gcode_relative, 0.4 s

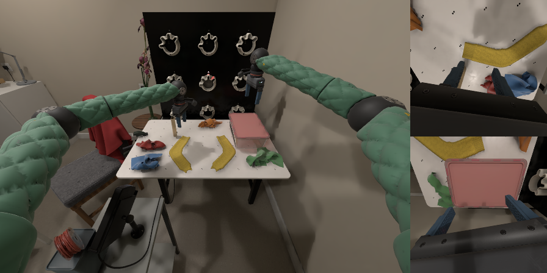R 989 -240 295, 0 -1 -100, 96 28 0, 110. L 927 172 156, 0 0 -100, -96 29 0, 60. Base. Head 2 36. Camera 155 3 632, 80 3 -60, 4 -100 0

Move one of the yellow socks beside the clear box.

T1 G91 G1 X-0.8 Y-0.1 Z0.3
T2 G91 G1 X10.9 Y1.4 Z-56.1 A0.0 B0.4 C0.0 S53.7
